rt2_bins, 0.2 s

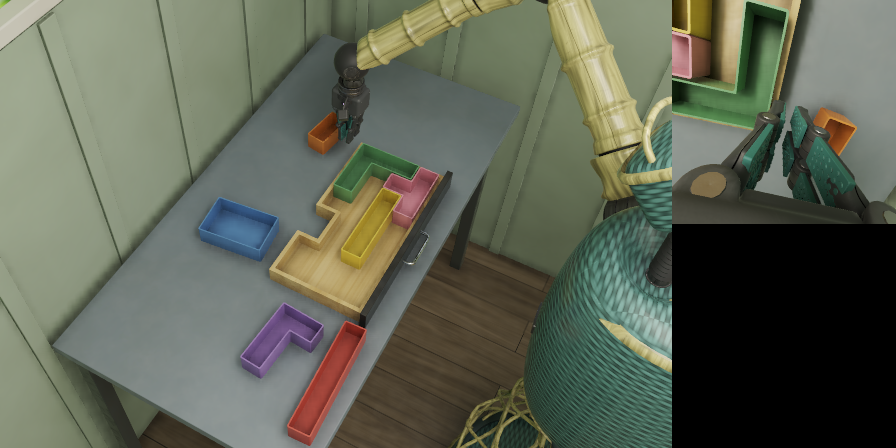R 773 -424 130, 0 0 -100, 99 -14 0, 10. Camera 270 865 1553, 23 -56 -80, -91 -41 2

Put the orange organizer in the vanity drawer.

0 163 101 128 128 128 119 232
